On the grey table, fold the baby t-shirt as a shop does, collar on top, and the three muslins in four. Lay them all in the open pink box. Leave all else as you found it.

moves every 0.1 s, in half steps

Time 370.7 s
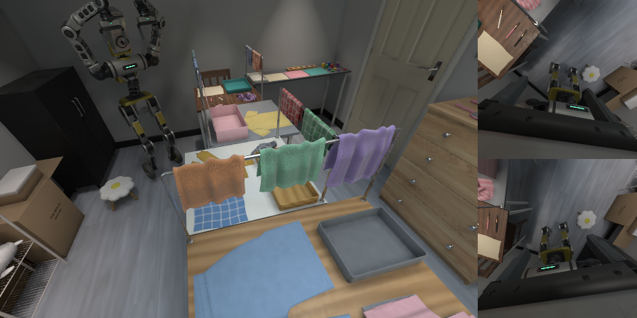C539 R299550619500600500432500427110e234526620 L338550668500600500432500427110e338530732

hold
B501500496
B503500487
B506500474
B508500461
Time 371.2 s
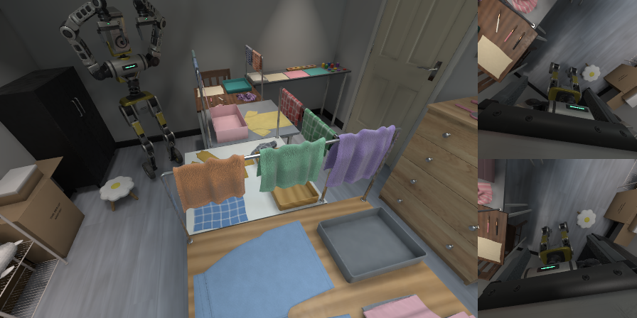C539 R296550616500600500428500431110e232526620 L338550663500600500428500431110e340530728

R499500497 B511499450
L499500497 B513499441
B515499434
B515499429
R498500499 B516499427
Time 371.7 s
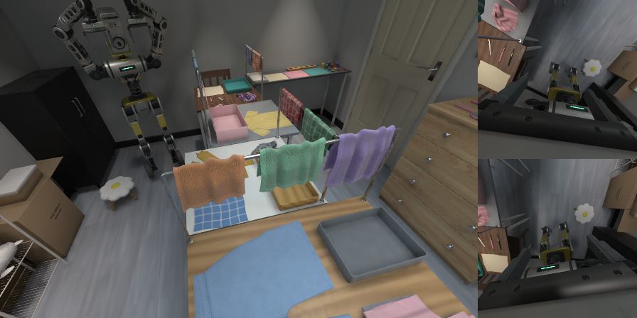C539 R281550603500600500413500451110e220526622 L333550638500600500413500451110e350530701

B516499427
B515499429
B514499434
B513499441
R502500501 B511500450
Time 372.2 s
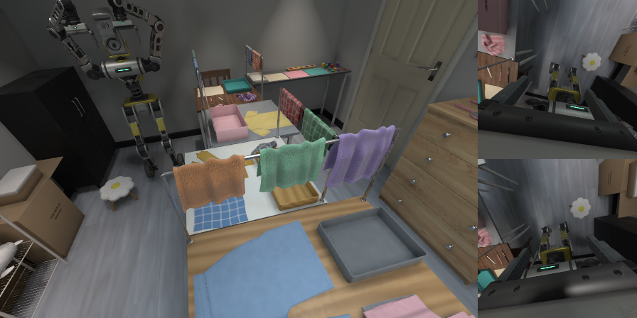C539 R262550593500600500403500474110e207526628 L321550614500600500403500474110e354530670

B509500461
B506500473
B503500486
R502500501 L501500503 B505500496
B514500501
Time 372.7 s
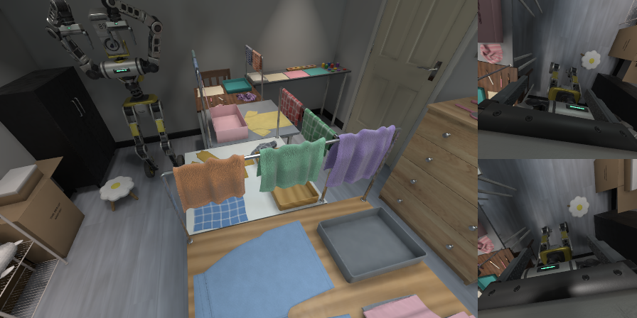C539 R257550591500600500402500481110e204526630 L317550608500600500402500481110e354530659

B524500501
B524500500
B514500500
hold
B500500500
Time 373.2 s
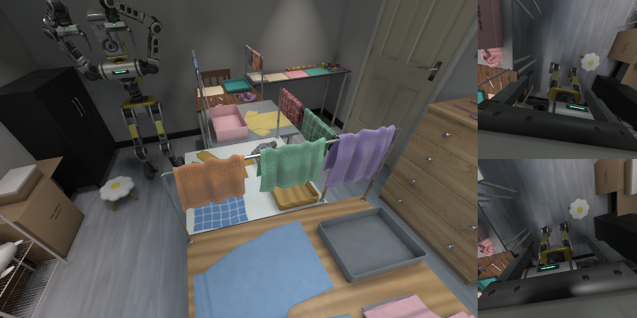C539 R259550583500600500402500481110e206526621 L319550599500600500402500481110e356530650

hold
B502500500
B504500500
B506500500
B506500500
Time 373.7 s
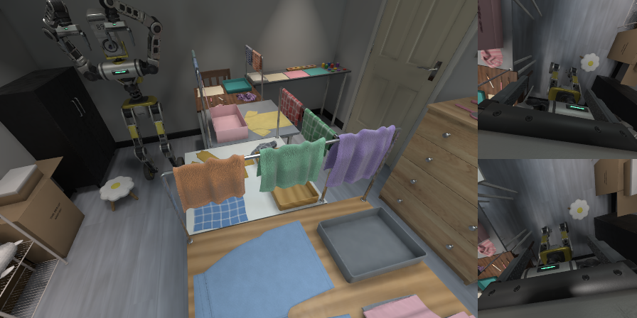C539 R259550581500600500402500481110e206526619 L319550598500600500402500481110e356530649

B507500500
B507500500
B508500500
B508500500
R500500500 B509500500
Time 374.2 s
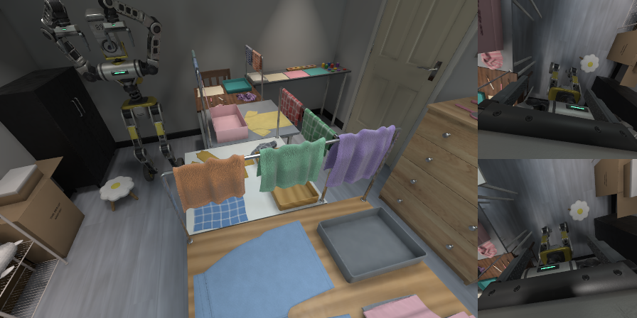C539 R260550576500600500402500481110e207526615 L320550593500600500402500481110e357530645

B509500500
B510500500
B510500500
B510500500
B510500500
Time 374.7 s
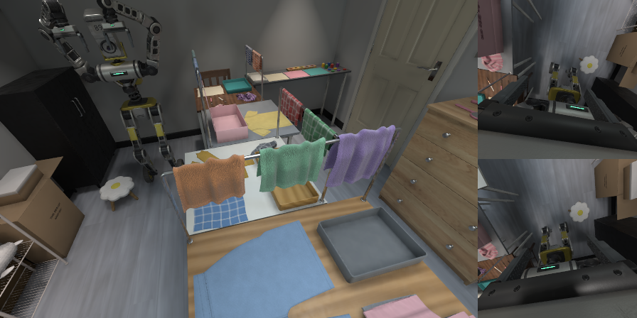C539 R261550571500600500402500481110e208526610 L321550588500600500402500481110e358530640

B511500500
B511500500
B510500500
B510500500
B510500500
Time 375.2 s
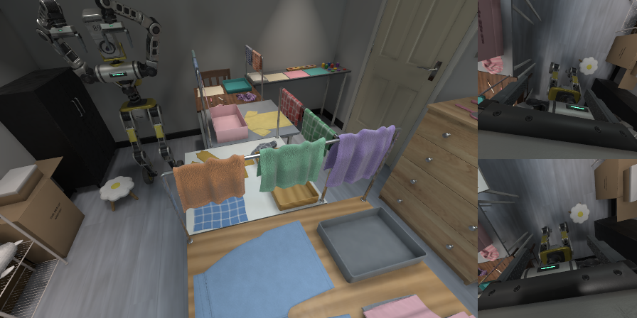C539 R262550566500600500402500481110e209526604 L322550582500600500402500481110e359530634

B510500500
B509500500
B509500500
B509500500
B508500500
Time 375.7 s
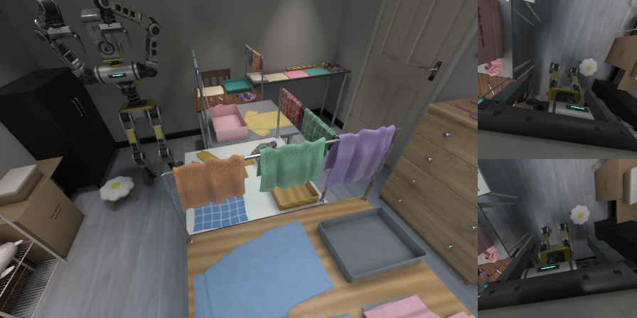C539 R263550560500600500402500481110e210526599 L323550577500600500402500481110e360530629

B507500500
B506500500
B505500500
B505500500
B504500500
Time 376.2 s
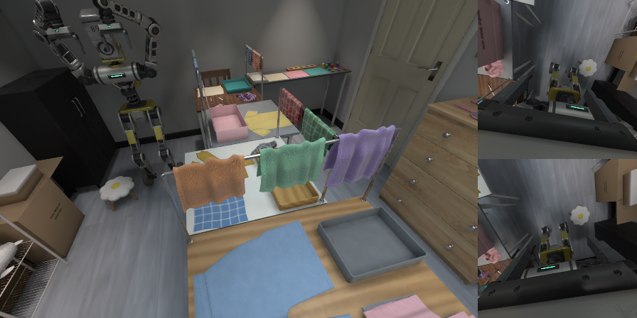C539 R263550557500600500402500481110e211526596 L324550574500600500402500481110e361530626

B503500500
hold
B501500500
hold
hold
hold
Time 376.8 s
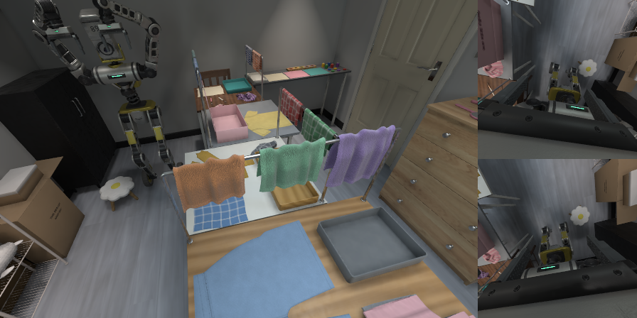C539 R264550557500600500402500481110e211526595 L324550573500600500402500481110e361530625

hold
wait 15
B500500503
B500500514
B500500530
B500500546
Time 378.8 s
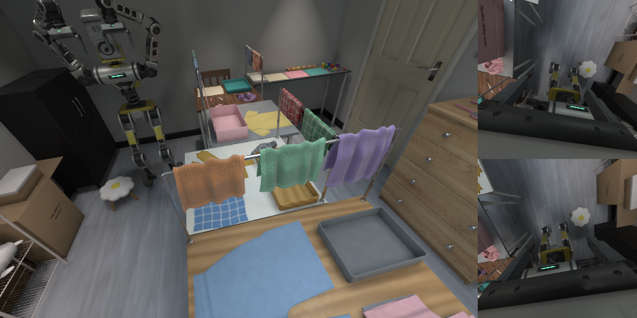C539 R269550556500600500403500475110e213526592 L328550577500600500403500475110e362530629

L504500502 B500500557
R502500501 B500500562
R502500501 B500500561
B500500553
B500500541
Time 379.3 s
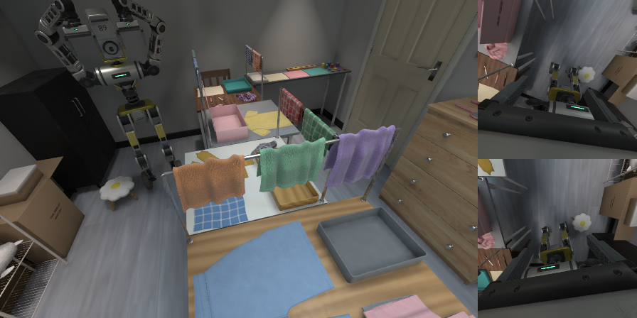C539 R288550558499600500411500454110e226526581 L341550591500600500411500454110e362530649

L498500499 B500500524
B503500508
R496500498 L497500496 B513500500
B529500498
L504502493 B543500499
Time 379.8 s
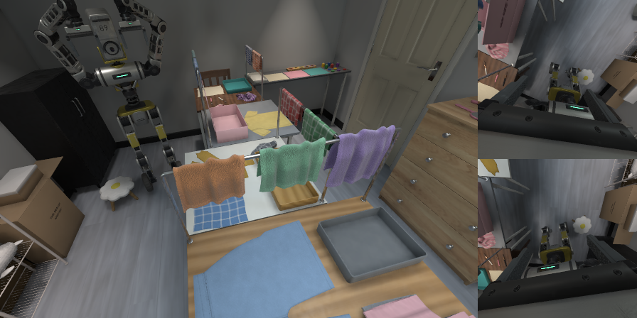C539 R293550551500600500412500452110e231526573 L346550585500600499412500452110e365530647

B550500500
B549500501
B541500501
B527500500
B512500499
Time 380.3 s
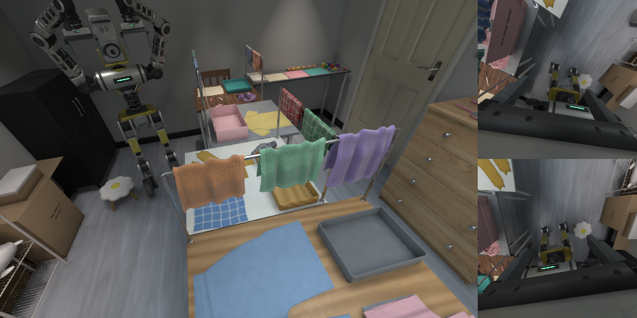C539 R305550531499600500412500452110e242526553 L357551565500600500412500452110e376530627

B508500493
B517500482
B532499469
B545498459
B554498451
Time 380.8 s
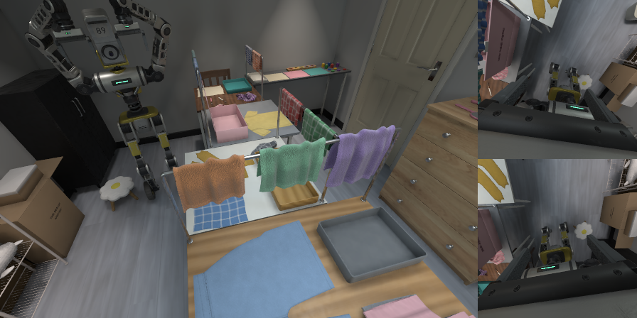C539 R302550516500600500408500461110e243526545 L358550544500600500408500461110e383530607

B559497445
L498500499 B560497443
B558497446
R498500499 B553498451
B544498458
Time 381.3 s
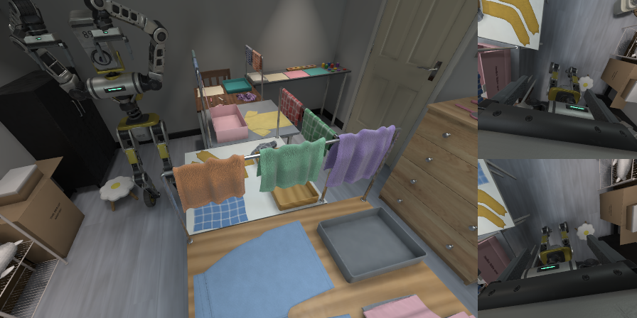C539 R294550485500600500402500481110e242526526 L355550502500600500402500481110e391530558

B533498468
B520499480
L499498506 B508500493
R504498506 L503498508 B505500500
B512500501
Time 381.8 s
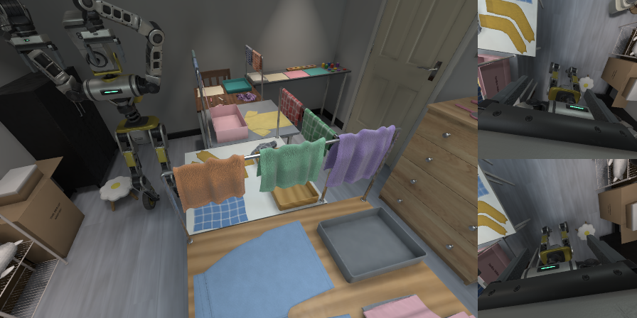C539 R291550479500600500401500486110e240526519 L352550492500600500401500486110e392530541

B522500500
B532500500
B540500500
B547500500
B553500500
